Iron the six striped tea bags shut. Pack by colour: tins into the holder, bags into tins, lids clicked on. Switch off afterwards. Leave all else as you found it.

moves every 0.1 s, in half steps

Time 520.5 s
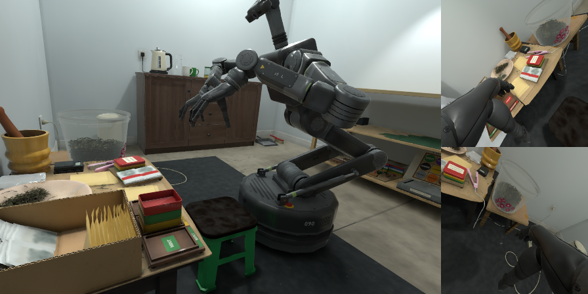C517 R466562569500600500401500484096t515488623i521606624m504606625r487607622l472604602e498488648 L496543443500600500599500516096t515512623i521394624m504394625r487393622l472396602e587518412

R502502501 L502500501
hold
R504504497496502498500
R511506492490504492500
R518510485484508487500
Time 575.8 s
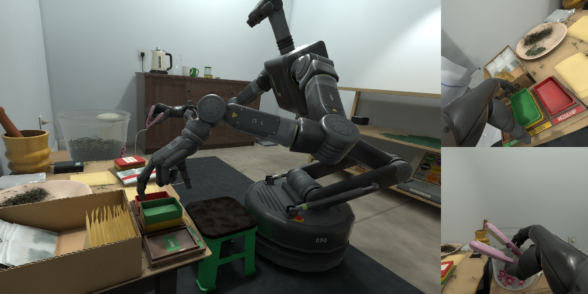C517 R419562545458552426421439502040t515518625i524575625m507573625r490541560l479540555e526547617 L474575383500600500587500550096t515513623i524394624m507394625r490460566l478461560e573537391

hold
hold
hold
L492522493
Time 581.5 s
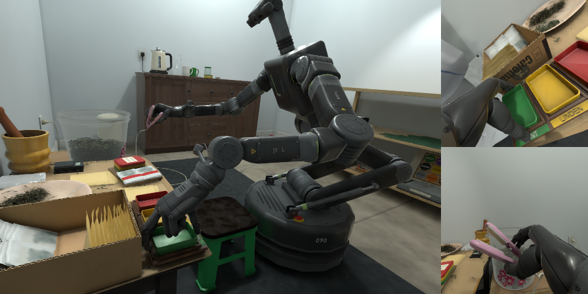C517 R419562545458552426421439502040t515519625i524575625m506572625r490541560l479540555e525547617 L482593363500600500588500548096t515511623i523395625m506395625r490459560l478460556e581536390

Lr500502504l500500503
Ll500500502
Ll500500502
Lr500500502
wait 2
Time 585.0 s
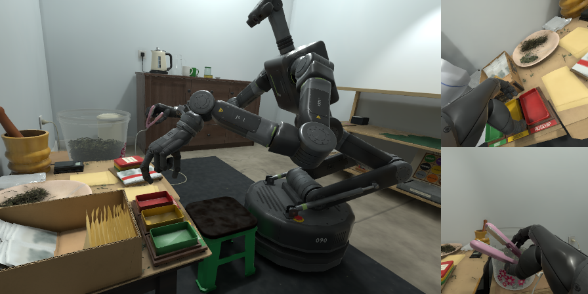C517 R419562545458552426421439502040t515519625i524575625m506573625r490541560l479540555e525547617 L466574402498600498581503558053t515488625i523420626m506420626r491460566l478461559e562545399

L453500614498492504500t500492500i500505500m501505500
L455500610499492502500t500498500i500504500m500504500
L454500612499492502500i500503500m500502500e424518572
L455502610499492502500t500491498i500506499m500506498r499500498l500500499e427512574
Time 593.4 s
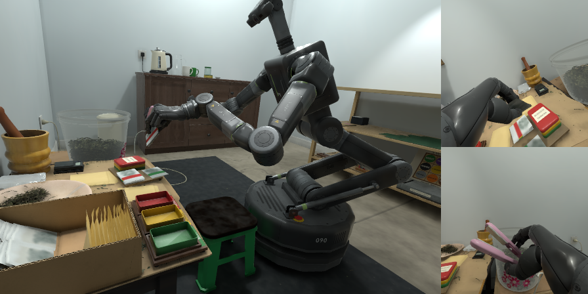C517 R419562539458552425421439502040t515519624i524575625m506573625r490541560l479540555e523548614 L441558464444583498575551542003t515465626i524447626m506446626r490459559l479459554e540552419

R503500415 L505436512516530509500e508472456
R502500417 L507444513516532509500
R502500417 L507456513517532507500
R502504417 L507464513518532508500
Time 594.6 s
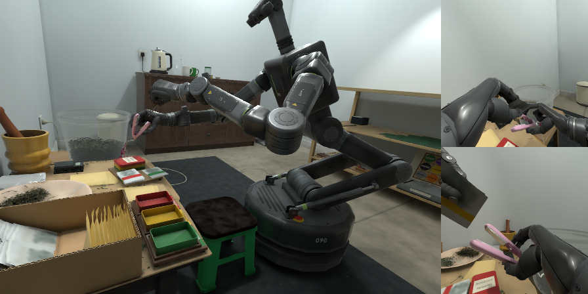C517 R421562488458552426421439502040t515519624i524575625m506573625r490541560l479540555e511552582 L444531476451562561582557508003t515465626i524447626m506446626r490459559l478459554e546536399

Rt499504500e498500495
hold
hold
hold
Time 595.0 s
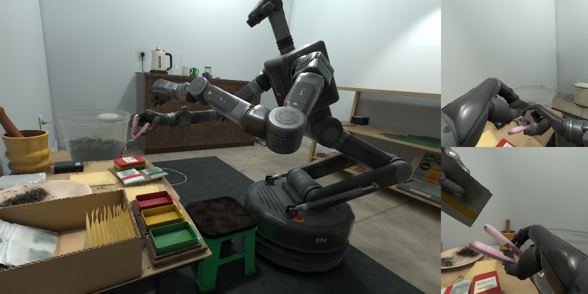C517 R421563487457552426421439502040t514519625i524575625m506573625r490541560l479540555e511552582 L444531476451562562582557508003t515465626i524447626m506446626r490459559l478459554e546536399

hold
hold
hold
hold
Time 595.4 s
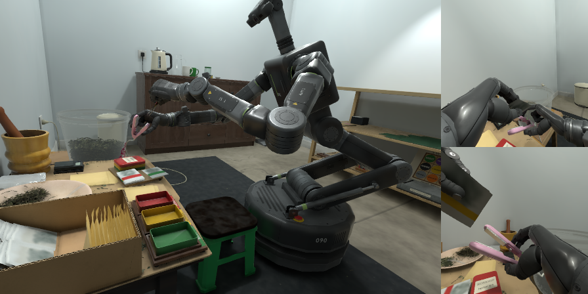C517 R421563487457552426421439502040t514519625i524575625m506573625r490541560l479540555e511552582 L444531476451562562582557508003t515465626i524447626m506446626r490459559l478459554e546536399

R501500503t501504499 L489514499499508502500
L477526496498516504500
R502500501 L471528495499516502500
L476524503499510502500
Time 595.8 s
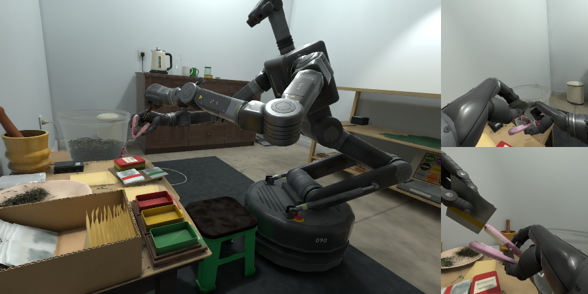C517 R421563487457552426421439502041t515518624i524575625m506573625r490541560l479540555e511552582 L439536475457562566582558500003t515465626i524447626m506446626r490459559l478459554e543530397

L481522510499506502500
L486522517
L487518520
L487520520
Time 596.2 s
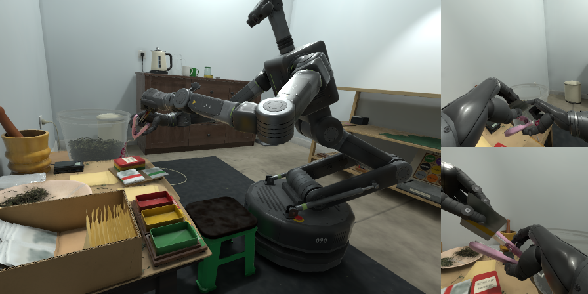C517 R421563487457552426421439502041t515518624i524575625m506573625r490541560l479540555e511552582 L436540479458562566581558498003t515465626i524447626m506446626r490459559l478459554e539530400

L487520520
L488520521
L487520523
L487520520
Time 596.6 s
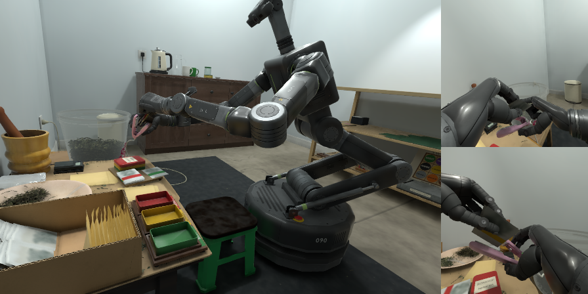C517 R421563487457552426421439502041t515518624i524575625m506573625r490541560l479540555e511552582 L432544483458562566581558498003t515465626i524447626m506446626r490459559l478459554e536534404

L490516515
L496510511
L499504506
hold
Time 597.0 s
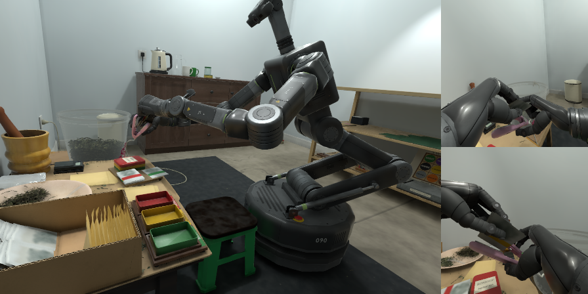C517 R421563487457552426421439502041t515518624i524575625m506573625r490541560l479540555e511552582 L431546485458562566581558498003t515465626i524447626m506446626r490459559l478459554e534536407

hold
Rt502505500
hold
hold
hold
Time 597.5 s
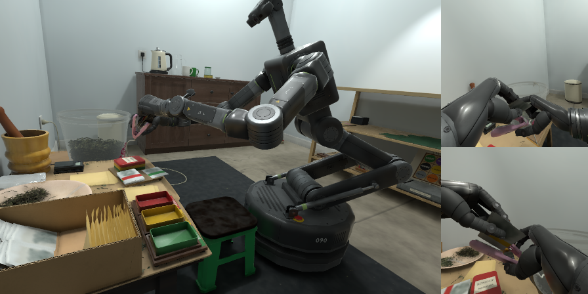C517 R421563487457552426421439502040t516519625i524575625m506573625r490541560l479540555e511552582 L431546485457562566581558498003t515465626i524447626m506446626r490459559l478459554e534536407

Rt501512497i499494499m500495498
Rt501524494i499488498m500489497
Rt503534488i498483496m500484494r500501498l500501499
Rt502528490i499485496l500501498
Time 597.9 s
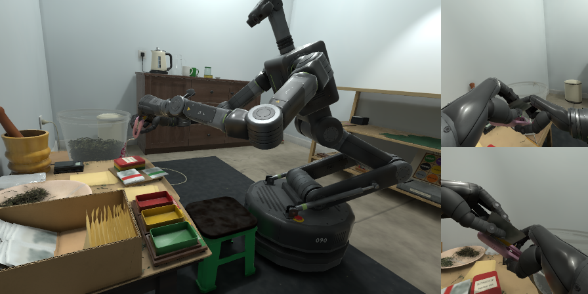C517 R421563487457552426421439502025t516529623i523569624m506568624r490541560l478540554e511552582 L431546485457562566581558498003t515465626i524447626m506446626r490459559l478459554e534536407

Rt502527490i499484495m500484494r500501497
Rl500501498
Rt502528490i498484496m499484495r499501498
Rt502529489l500500498
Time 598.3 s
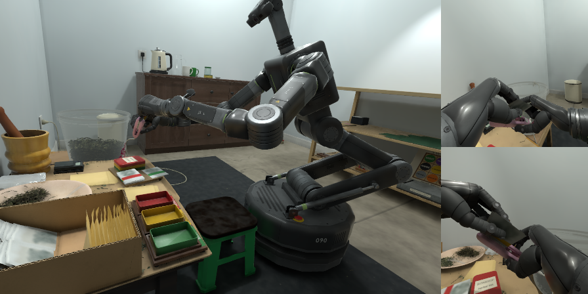C517 R421563487457552426421439502024t516528623i523567624m507566624r490542557l478542552e511552582 L431546485457562566581558498003t515465626i524447626m506446626r490459559l478459554e534536407

hold
hold
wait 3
Rt501530488r500501499
hold
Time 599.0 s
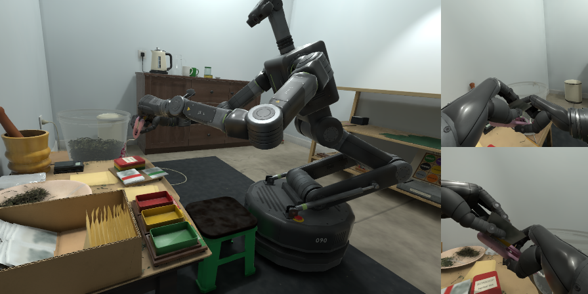C517 R421563487457552426421439502024t516527624i522566625m506565624r490543556l478541551e511552582 L431546485457562566581558498003t515465626i524447626m506446626r490459559l478459554e534536407

hold
hold
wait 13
Rt500516495i500493498m500493497
Rt499500500i500499500m500499500
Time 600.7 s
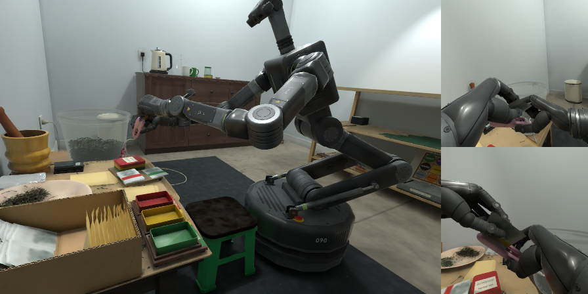C517 R421563487457552426421439502024t515527624i523566625m506566624r490543556l478541550e511552582 L431546485457562566581558498003t515465626i524447626m506446626r490459559l478459554e534536407

Rt500499500i500501500m500501500
Rt500499500i500502500m500502500
Rt501500500i500502500m500502500
Rt501502499i500501500m500501500
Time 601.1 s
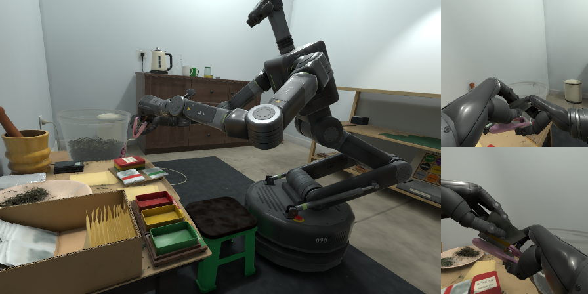C517 R421563487457552426421439502034t515521624i523570625m506569625r490543556l478541550e511552582 L431546485457562566581558498003t515465626i524447626m506446626r490459559l478459554e534536407

hold
Ri499499499m500500499
Rt500504500i501500500m501500500r500497510l501498508
Rt500506500i501498500m500498500r500497509
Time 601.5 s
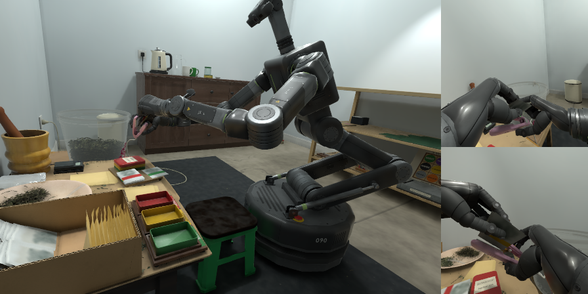C517 R421563487457552426421439502037t515519624i523572625m506570625r490542558l478541552e511552582 L431546485457562566581558498003t515465626i524447626m506446626r490459559l478459554e534536407

Rr500498505l501499505
Rr500500499
Rl500501498
hold
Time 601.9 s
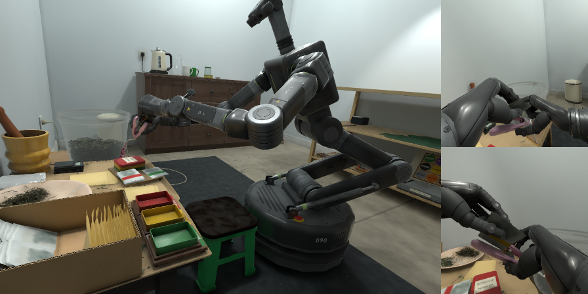C517 R421563487457552426421439502036t515520625i524572625m506570625r490540562l479540557e511552582 L431546485457562566581558498003t515465626i524447626m506446626r490459559l478459554e534536407

Rt501505499r500501498 L507492492
L518478476
L526466464
L530462462503498499500
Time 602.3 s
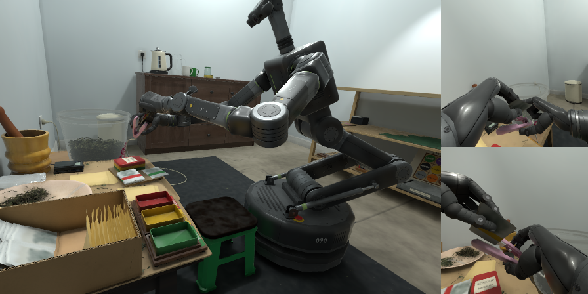C517 R421563487457552426421439502036t515520624i524572625m506570625r490541561l478540556e511552582 L434542480457562566581558498003t515465626i524447626m506446626r490459559l478459554e537533402

L528474465502494496500
L524492465498486495500
R500500525497500501500 L519510465498478492500
R499500568497498501500 L515528465500470488500e534550512
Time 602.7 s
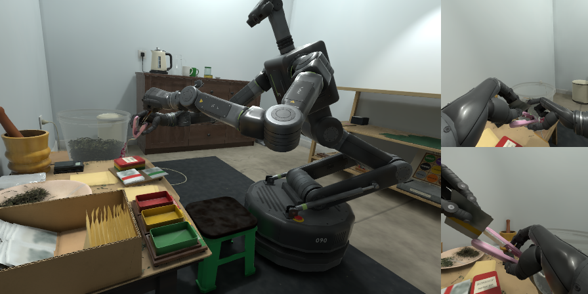C517 R421562489457552426421439503036t515520624i524572625m506570625r490541561l478540556e512552583 L439539472453563562583555506003t515465626i524447626m506446626r490459559l478459554e545536399

R500500600497498501500 L512536466498466487500e531552522
R499496609496498500500 L512538466496464486500e527550526
R500496607496496500500 L514538462498464487500
R498500606 L511540463498464487500
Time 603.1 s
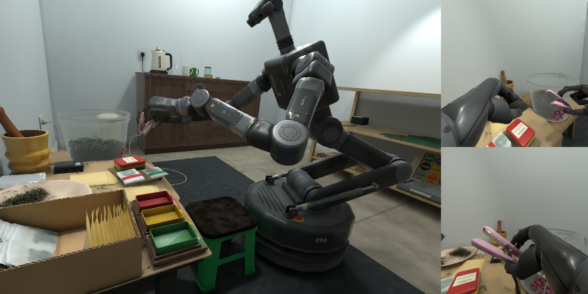C517 R420562511459550424421439503036t515520624i524572625m506570625r490541561l478540556e517551599 L442547464446569548584547527003t515465626i524447626m506446626r490459559l478459554e552546404

R498498606497498501500 L510538465497464485500
R498496606496498500500 L510538465497464485500
R499500609496496500500 L511538463496462486500
R499500609e532500538 L511536463496462486500
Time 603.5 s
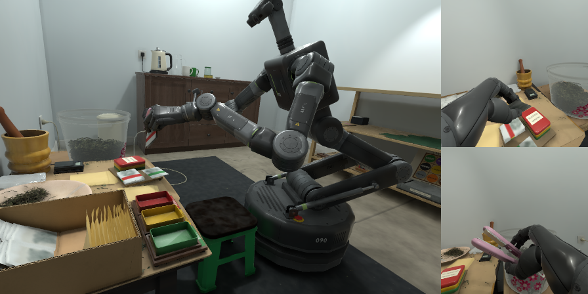C517 R419562534460548422421439502036t515520624i524572625m506570625r490541561l478540556e523550611 L444555455443575532578539549003t514465626i524447626m507446626r490459559l478459554e554553410

R499500584497498501500e523500524 L511530463498464487500
R501500539 L511526460498464487500
L511522460497464485500
L510520465497464485500e478508524
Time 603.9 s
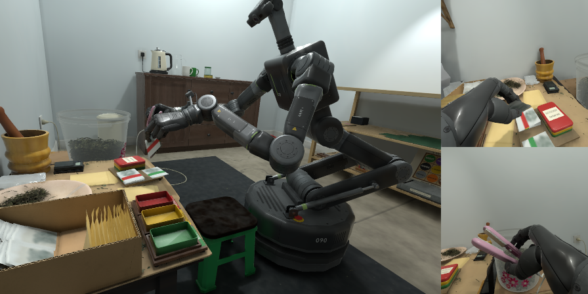C517 R419561545461547421421439502036t515520624i524572625m506570625r490541561l478540556e527550614 L446561446444581516566532568003t514465626i524447626m507446626r490459559l478459554e553557416

R500500500 L509514464496464486500e473504524
L509510464496464486500e472504526
L509506464497464485500e469502527
L509504464497464485500e468498526
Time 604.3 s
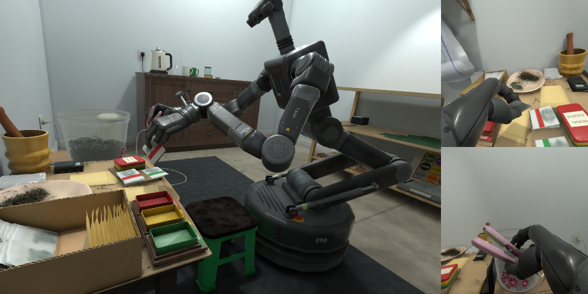C517 R419561545461547421421439503036t515520624i524572625m506570625r490541561l478540556e526550614 L448563437451587500549528583003t514465626i524447626m507446626r490459559l478459554e548558420

L510502462497464485500e467494523
L511500460498464487500e466492520
L509500459498462487500
L509500459496464486500
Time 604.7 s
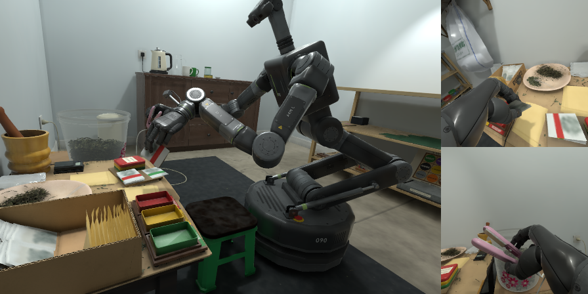C517 R419562545461547421421439503036t515520624i524572625m506570625r490541561l478540556e527550614 L451564429462591487528525593003t514465626i524447626m507446626r490459559l478459554e542557425

L509500459497464485500
L509500459497464485500
L507500458498464487500
L507502458498464487500
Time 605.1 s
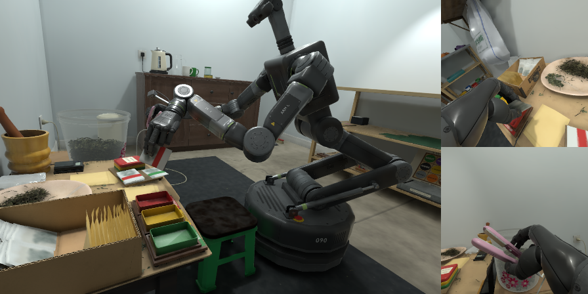C517 R419561545461547421421439503036t515520624i524572625m506570625r490541561l478540556e526550614 L453564419477594477505525597003t514465626i524447626m507446626r490459559l478459554e534554428

L507506458498464487500e468494542
L507508458496464486500e470502563
L510516457497464485500e469498561
L511522451497464485500e468486542
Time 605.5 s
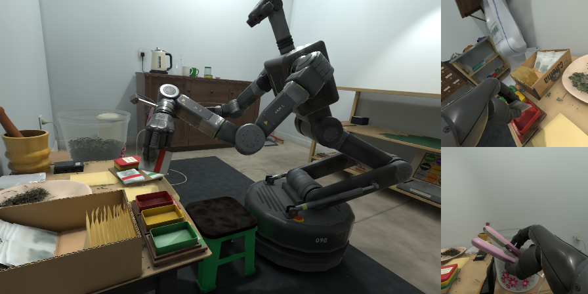C517 R419561545461547421421439503036t515520624i524572625m506570625r490541561l478540556e527550614 L455565410494596472482527595003t513465626i524447626m507446626r490459559l478459554e528553438

L510528448496464486500e469478524
L510530448496464486500e466470511
L509536450498466487500
L509540455497470489500
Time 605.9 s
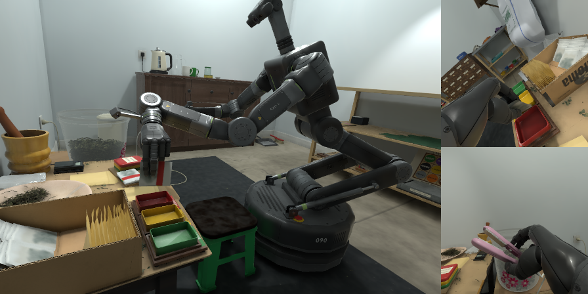C517 R419561545461547421421439503036t515520624i524572625m506570625r490541561l478540556e526550614 L458572399512595471461531586003t513465626i524447626m507446626r490459559l478459554e521547441

L507546467498478492500
L504556484
L502556496500498500500
L502550501
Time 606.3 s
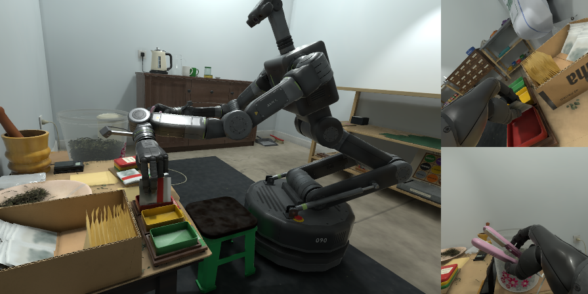C517 R419561545461547421421439503036t515520624i524572625m506570625r490541561l478540556e526550615 L459583395518594472453534582003t513465626i524447626m507446626r490459559l478459554e517543442

L501530503503500504500t502489497i499504499m500505498r500500501
L499512506507500504500t502493498i500500499m500501499r500500502l500500502
L495500509509500505500t502498499i500496500m500497499r500501504l500500503
L494498511507500504500t501501499i500493500m499494499l500500503
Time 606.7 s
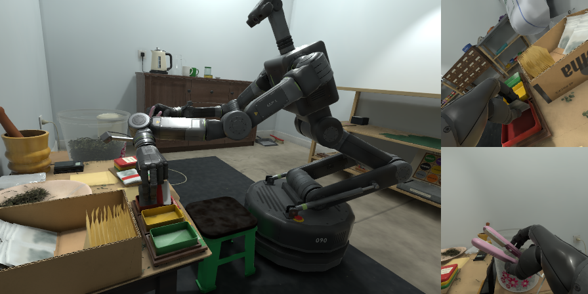C517 R419561545461547421421439503036t515520624i524572625m506570625r490541561l478540556e526550615 L458587396516596475453530583005t514465625i524445626m507444626r490459561l478460555e517543443

L496500511505500503500t501499499i499496500m499498499r500500502
L495500513505500503500t501503499i499495499m499495499r500500502l500500502
L492498514505500503500m500497500r500500502
L492498514t500505500i500496500m500496500r500500502
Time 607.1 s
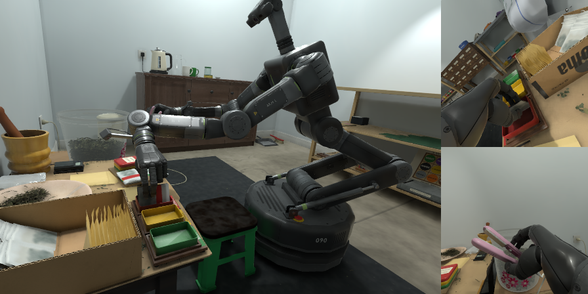C517 R419561545461547421421439503036t515520624i524572625m506570625r490541561l478540556e526550614 L457587399514597479452525584012t515466624i523439625m506439625r490460564l478460558e516543444

L494498515504500502500t500504500i501496500m500497500r500500502l501501501
L494498515t500503500m500497500
L496488511t500502500
L500474504l500501501
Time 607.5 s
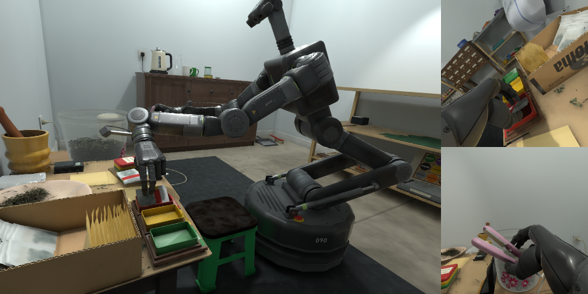C517 R419561545461547421421439503036t515520624i524572625m506570625r490541561l478540556e526550614 L455585402513597480452524584020t515470624i524435625m506436625r490460566l479461559e515542445

L500468500
L501476498
L503486499
hold
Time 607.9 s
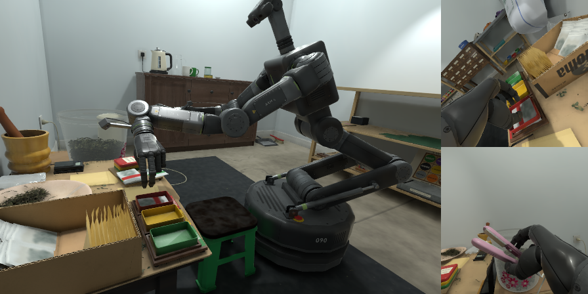C517 R419561545461547421421439503036t515520624i524572625m506570625r490541561l478540556e526550614 L455580402513597480452524584020t515471624i524435625m506435625r490460566l478461560e515541445

hold
hold
L500470509502506501500
L497444521502514501500t500504500i500497500m500497500e509512509
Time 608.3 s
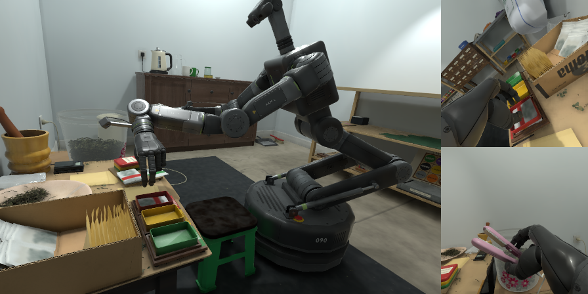C517 R419562545461547421421439503036t515520624i524572625m506570625r490541561l478540556e526550614 L455578402513597481453523585020t515471624i524435625m506435625r490460566l478461560e515542445

L498448533501522503500t500509500i500491500m500491500e514522519
L500472541500528500500t500514500i500486500m500486500e521530521
L498490549500534500500
L496498553502536501500
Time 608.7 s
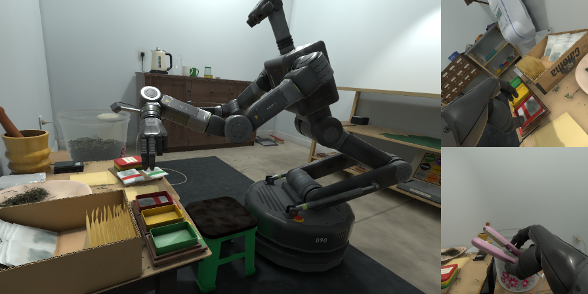C517 R419561545461547421421439503036t515520624i524572625m506570625r490541561l478540556e527550614 L454570411508597479471522593045t515483624i524423625m506423625r490460566l478461560e520548449

L497500555503536499500
L499502556503536499500
L496502557502536501500
L496502557502536501500
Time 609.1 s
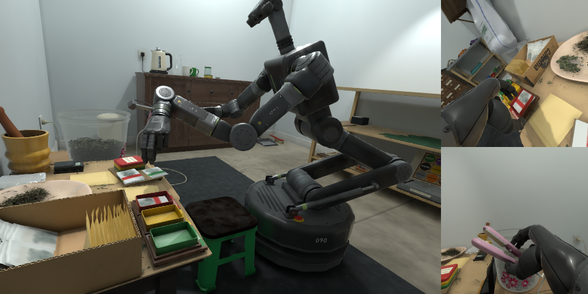C517 R419561545461547421421439503036t515520624i524572625m506570625r490541561l478540556e527550614 L453570423502598479497521598049t515485624i524421625m506421625r490460566l478461560e525555452

L496502557502536501500
L496502557502536501500
L495500559502536501500
L495500559502536501500
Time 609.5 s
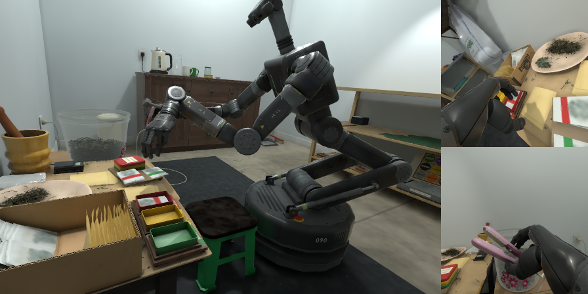C517 R419561545461547421421439503036t515520624i524572625m506570625r490541561l478540556e527550614 L451570435496598480523520595050t515485624i524421625m506421625r490460566l478461560e530559454

L497502560502538501500
L496504557503538499500
L496508557503536499500e516510500
L495512559502536501500e516510500
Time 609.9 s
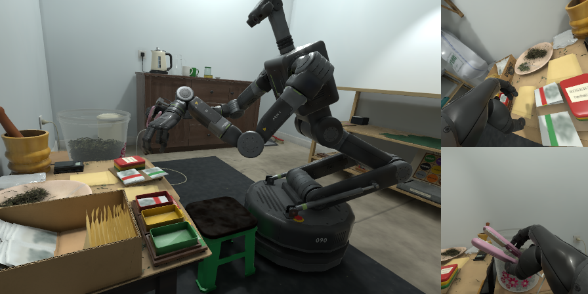C517 R419561545461547421421439503036t515520624i524572625m506570625r490541561l478540556e526550614 L449571448492598483548519585050t515485624i524421625m506421625r490460566l478461560e534562456

L496524562502536501500e520514502
L496532566502536501500
L496530553502528501500
L497520535502518501500
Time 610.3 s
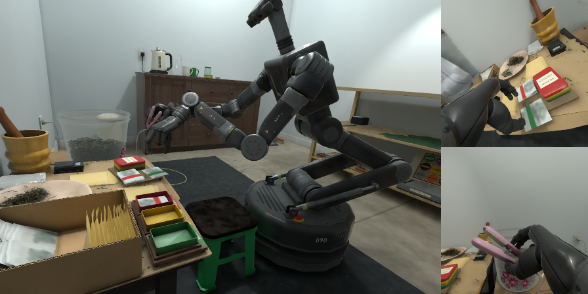C517 R419561545461547421421439503036t515520624i524572625m506570625r490541561l478540556e526550614 L448576461487598486568519571050t515485624i524421625m506421625r490460566l478461560e538565457

L500512516502508501500
hold
hold
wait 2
L501500498
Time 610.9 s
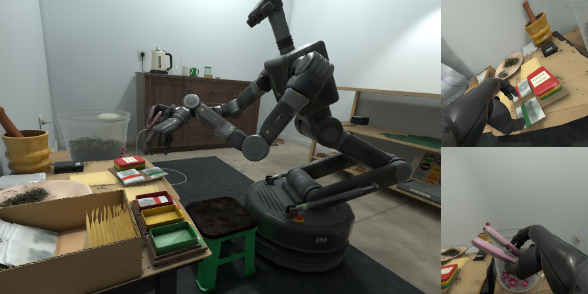C517 R419561545461547421421439503036t515520624i524572625m506570625r490541561l478540556e526550614 L447577464487598488570518569050t515485624i524421625m506421625r490460566l478461560e539565457

L500500496
hold
hold
hold
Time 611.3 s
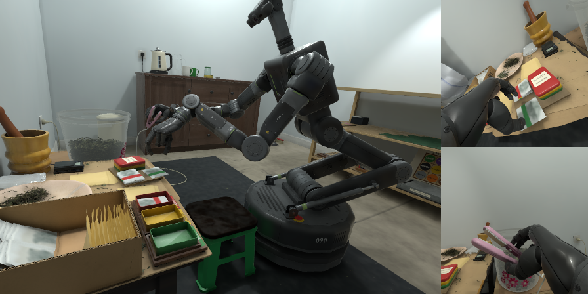C517 R419561545461547421421439503036t515520624i524572625m506570625r490541561l478540556e526550614 L447577463487598488570518569050t515485624i524421625m506421625r490460566l478461560e539565457

L495536504e496496475
L491572509e493492459
L492580507e499496472
L494562506500502500500
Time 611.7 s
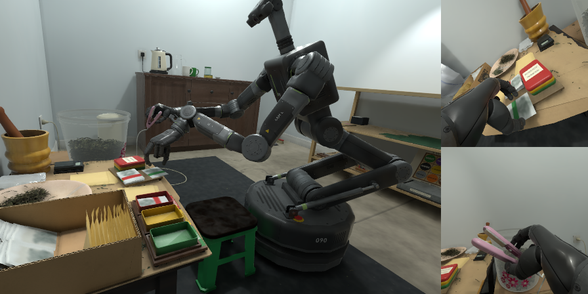C517 R419561545461547421421439503036t515520624i524572625m506570625r490541561l478540556e527550614 L445590464487598487570518569050t515485624i524421625m506421625r490460566l478461560e539564452

L498546504
L499534502
L500518500
Lt500497500i500502500m500503500
